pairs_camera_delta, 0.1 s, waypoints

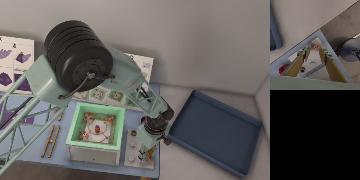R 55 304 1200, -10 67 73, -73 45 -52, 43. Camera 1126, 10 -67 -73

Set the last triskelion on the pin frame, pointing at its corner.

position x=+0 y=-8 z=-8 rotation rx=+0.0 ry=+0.2 rz=-0.1 grip=-2
